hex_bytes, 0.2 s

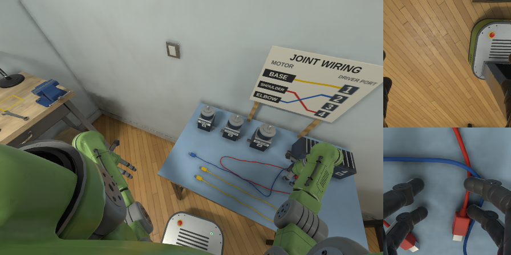R 516 759 245, 1 100 0, 69 -1 73, 41, tips 18 -31 146, 18 26 145, -18 31 147, -18 -31 146. L -356 690 256, 0 100 0, 96 0 -27, 126, tips 18 74 147, 18 -74 147, -18 -74 147, -18 74 147. Base. Camera 776, 0 81 59, 100 0 0

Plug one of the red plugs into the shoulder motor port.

7DE8647FE8008008009BF800800800800829806800800800800800800800800800800800800000800800800800800800800800800800800800800800800
